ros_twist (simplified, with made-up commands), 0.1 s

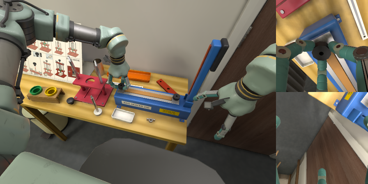R 413 -165 1071, 17 4 -99, 98 5 17, 142, tips 0 -82 147, 71 41 147, -71 41 147. L 514 238 977, 0 0 -100, 100 6 0, 27, tips 0 20 146, 19 -11 146, -19 -11 146. Base. Head 17 50. Camera 101 23 1476, 61 19 -77, 29 -96 0

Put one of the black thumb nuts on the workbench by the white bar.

right_twist: {linear: {x: 0.000, y: 0.000, z: 0.000}, angular: {x: 0.00, y: 0.00, z: 0.00}}
right_gripper: {position: 0.142}
right_thumb: {thumb_x: 0.000, thumb_y: 0.000, thumb_z: 0.000}
right_index: {index_x: 0.000, index_y: 0.000, index_z: 0.000}
right_middle: {middle_x: 0.000, middle_y: 0.000, middle_z: 0.000}
left_twist: {linear: {x: 0.001, y: -0.003, z: 0.020}, angular: {x: -0.01, y: 0.01, z: 0.03}}
left_gripper: {position: 0.012}
left_thumb: {thumb_x: 0.000, thumb_y: 0.000, thumb_z: 0.000}
left_index: {index_x: 0.000, index_y: 0.000, index_z: 0.000}
left_middle: {middle_x: 0.000, middle_y: 0.000, middle_z: 0.000}
cmd_vel: {linear: {x: 0.000, y: 0.000}, angular: {z: 0.00}}
head: {pan: 0.00, tilt: 0.00}
